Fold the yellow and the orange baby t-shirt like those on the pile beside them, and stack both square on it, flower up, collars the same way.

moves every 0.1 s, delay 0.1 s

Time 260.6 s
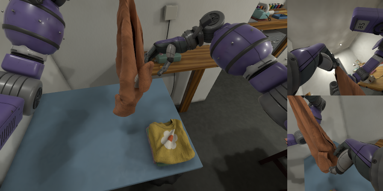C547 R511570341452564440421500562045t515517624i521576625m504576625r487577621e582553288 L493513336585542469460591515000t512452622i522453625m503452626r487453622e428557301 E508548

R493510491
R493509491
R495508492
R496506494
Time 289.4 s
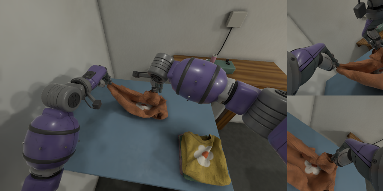C547 R518608355498600499513502599000t513548622i522550625m503547625r487547622e579559288 L467593350513585552478553418000t512451621i522454624m503451626r487453622e438607247 E508548

R506482498506500500500
R505486498505500500500
R504488499505500500500
R503493499
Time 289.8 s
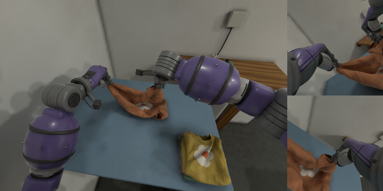C547 R520601355498600507513493599000t513549622i522549625m503547625r487547622e583558286 L467593350513585552478553418000t512451621i522454624m503451626r487453622e438607247 E508548

hold
hold
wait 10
Rt508533478
hold
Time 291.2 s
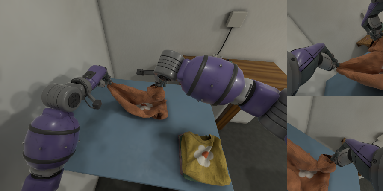C547 R521600355498600509513491599000t513550621i523550626m503547625r487547622e584558286 L467593350513585552478553418000t512451621i522454624m503451626r487453622e438607247 E508548

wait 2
R500496500501500500500 L499498501
R500492500502500500500 L498495503
R500489500502500500500 L497493504
R500489500502500500500 L497493504
R500488500502500500500e503492501 L496493504
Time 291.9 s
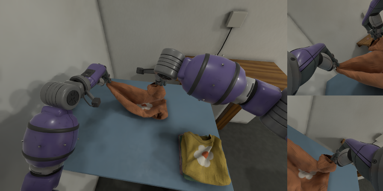C547 R521597355498599511513489598000t513550621i523550626m503547625r487547622e584557286 L466591352513585552478553418000t512451621i522454624m503451626r487453622e438606249 E508548

R500487501503500500500 L496492505500499500500
R500486501503500500500 L496491505
R500485501503500500500 L496491505
R501482500503500499500 L496490506
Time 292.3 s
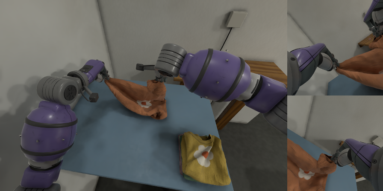C547 R521591355498599515513485598000t513550621i523550626m503547625r487547622e585554287 L465588354513585552478553418000t512451621i521454624m503451626r487453622e437605253 E508548

R501482500503499499500 L495489506
R500481501504499499500 L495488507500499500500
R500481501504500500500 L495488507
R500480501504500500500 L496488507
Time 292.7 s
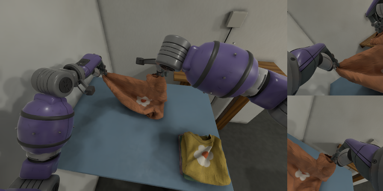C547 R521584356499598520512480597000t513550621i523550626m503547625r487547622e586551287 L463583356513585552479553418000t512451621i521454624m503451626r487453622e436603258 E508548

R500479502504500499500 L495487507
R500478502504499499500e502488503 L495486507
R500478501505499499500e502488502 L495486507500499499500
R500478501505500500500e502489501 L495486507
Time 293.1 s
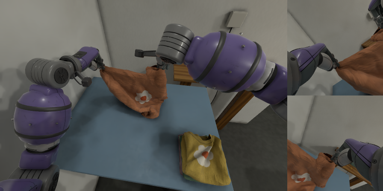C547 R521574356500597526512474596000t513550621i523550626m503547625r487547622e587547288 L461577359513585552479553418000t512451621i521454624m503451626r487453622e434600263 E508548

R500477502505500500500 L496485508
R500478503504500499500 L496486508
R500477502504499499500 L496485508501499500500
R499477502505499499500 L495485507
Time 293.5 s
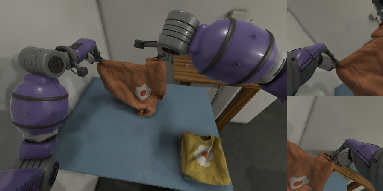C547 R521565357501595532511468594000t513550621i523550625m503547625r487547622e587543289 L459572363513584552480554418000t512451621i521454624m503451626r487453622e433597269 E508548

R500477503505500499500 L495485507501499500500
R499477503505500499500 L496484508
R498477504504499499500 L496485508
R498478504504499499500e499488502 L496486507501500500500
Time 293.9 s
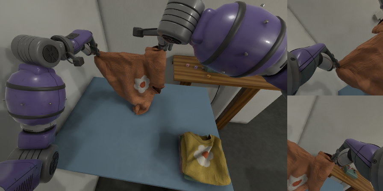C547 R521556359502592539510461592000t513550621i523550625m503547625r487547622e586540290 L457565366512584553481554418000t512451621i521454624m503451626r487453622e433593274 E508548

R499479504505500499500e499488502 L496486507
R499479504505500499500e498489502 L496485507501499500500
R498480504504499499500e499491501 L497486507501499500500
R498480504504499500500 L497486507
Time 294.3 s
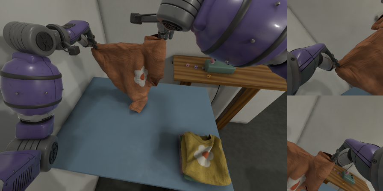C547 R520546361503589545508455589000t513550621i523550625m503547625r487547622e585535290 L456559369512583554482556419000t512451621i521454624m503451626r487453622e432590279 E508548

R498481504504500500500 L497487506
R498482504504500499500 L497488506501499500500
R498482504504500499500 L497488506
R498483505504499499500 L498489505
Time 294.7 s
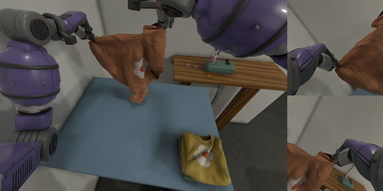C547 R519539363503587550507450586000t513550621i523550625m503547625r487547622e584532291 L455554371512583555482556419000t512451621i522454624m503451626r487453622e432586283 E508548

R498484505503499499500 L498489505
R498486504503500500500 L498490505
R498487503503500500500 L498491504501500500500
R498487503503500499500 L498491504
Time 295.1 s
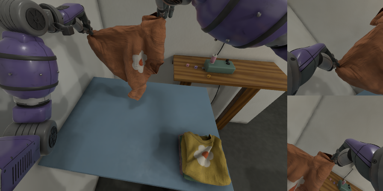C547 R518532365503584554507446584000t513550621i523550625m503547625r487547622e582529292 L454549373512583555482556419000t512451621i522454624m503451626r487453622e432583286 E508548

R499488503503500499500e499491500 L499492504
R499490503 L499493503500499500500
R499492503502500500500 L499494503
R499495501 L499496502
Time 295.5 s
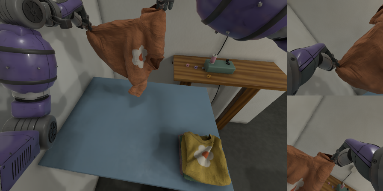C547 R518527366504583556506444582000t513550621i523550625m503547625r487547622e581526292 L453546375512582556483557420000t512451621i522454624m503451626r487453622e432581288 E508548

R500498500
hold
hold
hold
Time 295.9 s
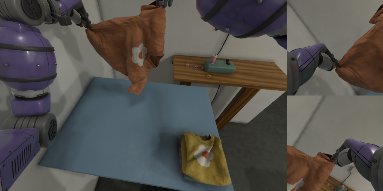C547 R517526366504582557506443582000t513550621i523550625m503547625r487547622e581526292 L453545375512582556483557420000t512451621i522454624m503451626r487453622e432580288 E508548

hold
hold
hold
hold
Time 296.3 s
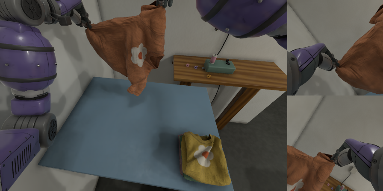C547 R517526366504582557506443582000t513550621i523550625m503547625r487547622e581526292 L453545375512582556483557420000t512451621i522454624m503451626r487453622e432580288 E508548

R503500504 L502500503501500500500
R505500508501500500500 L504500507
R506501510 L505501510501500500500
R506501511502499500500 L506501511502500499500
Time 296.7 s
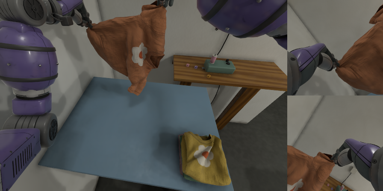C547 R519527368504582558506442581000t513550621i523550625m503547625r487547622e582527292 L454545377512582557483558420000t512451621i522454624m503451626r487453622e433580289 E508548

R507501512 L506502511
R507501512502500500500 L506502511502500500500
R507501513502500500500 L506501513502500500500
R507502513502500500500 L507502514502500500500
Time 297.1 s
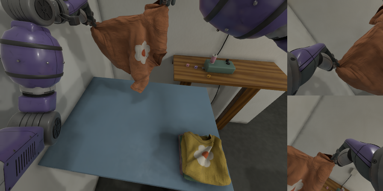C547 R521527373504580560505440580000t513550621i523550625m503547625r487547622e582528291 L457546382512580559483560422000t512451621i522454624m503451626r487453622e435580291 E508548

R508503514503500500500 L508503514502500500500
R509504515503500500500 L508504514502499499500
R509504516503500500500 L507504515503499499500
R509504516503500500500e501501500 L508504516
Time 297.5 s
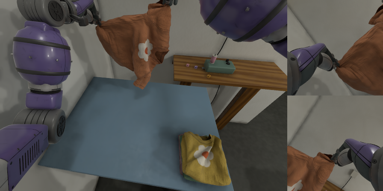C547 R525528380504578562505438578000t513551621i523550626m503547625r487547622e583530291 L460547388513578561484562423000t512451621i521454624m503451626r487453622e438579292 E508548

R508505516503500499500 L508505516503500500500
R509505516 L508505516503500500500
R509506517503500500500 L508506516503500499500
R509507517503500500500 L508507516503500499500
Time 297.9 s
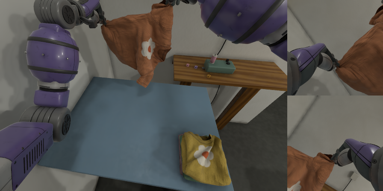C547 R528530387505576565505435576000t513551621i523550626m503547625r487547622e582531291 L463549395513576564484565426000t512451621i521454624m503451626r487453622e442578293 E508548

R509510518503500500500 L508509517
R509512519 L508510518502500500500
R509515520502500500500 L508512519502500500500
R509517520503500500500 L508515520503500500500
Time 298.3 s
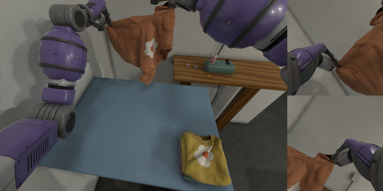C547 R532534394504574567505432574000t513551621i523550626m503547625r487547622e581535292 L467552402514574566485567428000t512451621i521454624m503451626r487453622e445577295 E508548

R508518517e496508501 L508517518503500499500
R507518512502500500500e497507501 L507518515
R504515505 L505516510
R502514498 L503515504501499500500
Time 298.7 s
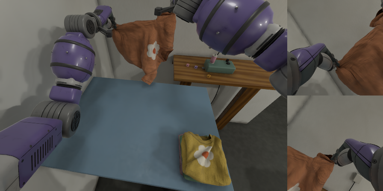C547 R535542401505572570505430571000t513551621i523550626m503547625r487547622e580538292 L470559409515572568485570430000t512451621i521454624m503451626r487453622e448577296 E508548

R500513489499500500500 L500514495
R497512482 L498514488499500500500
R495511477498500500500 L496512482498500501500
R494511475498500500500 L495512478498500501500e497517485
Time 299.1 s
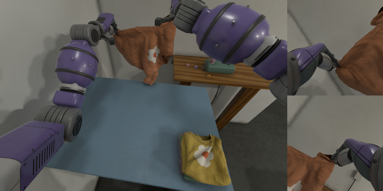C547 R534547396504572569505431572000t513551621i523550626m503547625r487547622e583542290 L470565407515572568485569429000t512451621i521454624m503451626r487453622e447582292 E508548

R494509476498500500500 L494510477498500500500
R493508478497500500500e508502496 L494509478498500500500
R493507480497500501500e506500497 L493508480497500501500
R493506481497500501500 L493508482497500501500
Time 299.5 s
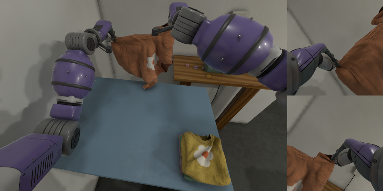C547 R531551386504575567505433574000t513551621i523550626m503547625r487547622e587544288 L468569398514574566485567428000t512451621i521454624m503451626r487453622e445588285 E508548

R494506482497500500500 L493506483497500501500
R494506483496500500500 L494506484497500500500
R494505484496500500500 L494505485497500500500
R494504484497500500500 L493506485496500501500
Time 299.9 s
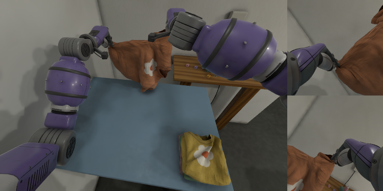C547 R529554379504577563505437577000t513551621i523550626m503547625r487547622e588545287 L465572390513577563484564425000t512451621i521454624m503451626r487453622e442592281 E508548

R494503485498500500500 L493504486497500501500
R494503485498500500500 L494503487497500501500
R495503486497500500500e501498500 L494503488
R495502487e501497500 L494502488498500500500
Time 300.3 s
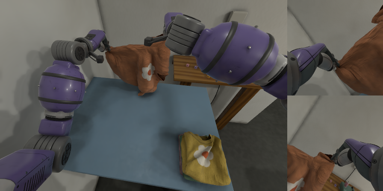C547 R526556372504579561505439579000t513551621i523550626m503547625r487547622e589546287 L463574385512579560483561422000t512451621i521454624m503451626r487453622e439593278 E508548

R496502488498500500500 L494502489497500500500
R496501489498500500500 L495501490
R496502491 L496503491498500501500
R496501492498500500500 L496501492
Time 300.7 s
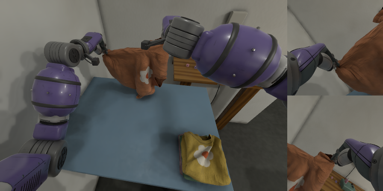C547 R524556367504581558505442581000t513551621i523550626m503547625r487547622e589546287 L461575380512581557483559421000t512451621i521454624m503451626r487453622e437595275 E508548

R498501495 L497501495
hold
hold
hold
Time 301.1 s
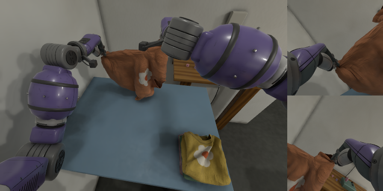C547 R524557366504582557505443582000t513551621i523550626m503547625r487547622e589546287 L460575378512582557483558420000t512451621i521454624m503451626r487453622e436595274 E508548

hold
hold
hold
hold
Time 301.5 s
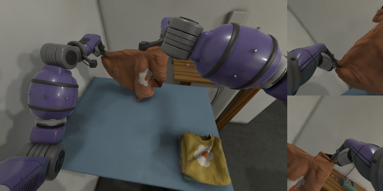C547 R524557366504582557505443582000t513551621i523550626m503547625r487547622e589546287 L460575378512582557483558420000t512451621i521454624m503451626r487453622e436595274 E508548

R498502496 L498502497499499500500
R496505491499500501500 L496504493498499500500
R495507488498500501500 L495506490
R495508487498499500500 L495507489498500501500
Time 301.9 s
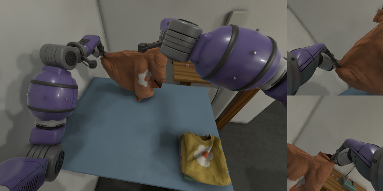C547 R523558363503583556505444582000t513551621i523550626m503547625r487547622e589547287 L459576376511582555484557419000t512451621i521454624m503451626r487453622e436596272 E508548

R494510486498499500500 L495509488497499501500
R493510485498499500500e500502500 L494509488
R493511483497500500500 L493511486497499500500
R493512481497500500500 L493512484497499500500
